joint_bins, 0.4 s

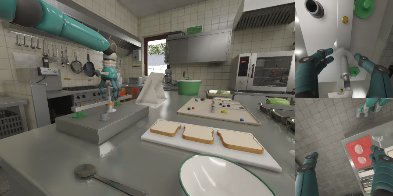R joints -3 147 14 63 -36 106 85, 385 -456 444, 0 0 -100, 0 100 0, 126, tips 0 -75 146, 12 74 147, -12 74 147. L joints 95 90 -97 61 -73 81 96, 461 627 130, -2 8 -100, -30 95 8, 52, tips 0 35 145, 12 -34 147, -12 -34 147. Torso joints 471. Base. Head 45 10. Camera 173 66 229, 70 70 -17, 71 -71 0

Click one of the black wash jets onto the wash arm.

128 128 128 128 128 128 128 255 128 128 128 128 128 128 128 128 128 132 129 129 127 126 133 128 109 128 128 128 128 128 128 128 128 128 128 128 128 128 128 128
